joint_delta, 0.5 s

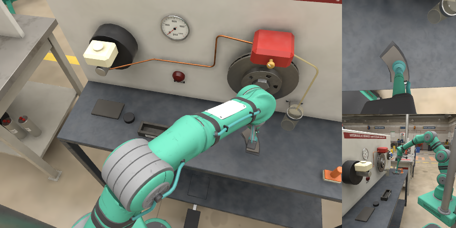R joints -11 15 18 85 -15 57 -60, 669 120 926, 24 4 -97, 81 -56 18, 0. Torso joints 472. Camera 242 -151 1799, 22 51 -83, 86 -50 -8

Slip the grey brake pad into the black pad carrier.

R428305595706607174454500
